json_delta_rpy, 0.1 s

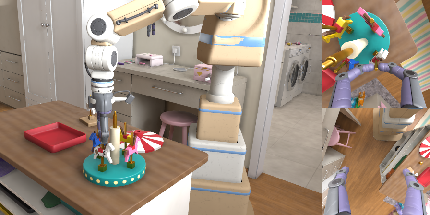R 364 -186 1093, 0 0 -100, 0 100 0, 126, tips 0 -74 146, 0 74 147. L 362 582 831, 0 0 -100, -43 90 0, 7, tips 0 12 130, 0 -12 130. Base. Camera 113 1317 1177, 11 -95 -30, -99 -13 5

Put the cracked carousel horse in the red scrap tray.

{"left": {"grip": 0.03}}
